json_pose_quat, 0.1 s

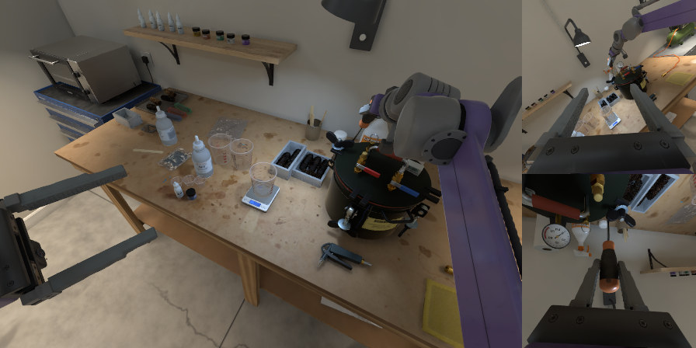R 454 -462 378, 73 -36 -57, 52 84 14, 33. L 241 78 471, 36 -93 -10, -87 -29 -40, 80. Camera 35 -24 695, 66 -21 -72, -30 -95 0
{"right": {"position": [0.454, -0.462, 0.378], "rotation": [0.457, 0.275, 0.843, -0.067], "gripper": 0.033}, "left": {"position": [0.241, 0.078, 0.471], "rotation": [0.258, 0.512, -0.536, 0.620], "gripper": 0.080}}

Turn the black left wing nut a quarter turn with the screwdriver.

{"right": {"position": [0.448, -0.454, 0.379], "rotation": [0.454, 0.274, 0.845, -0.063], "gripper": 0.000}}
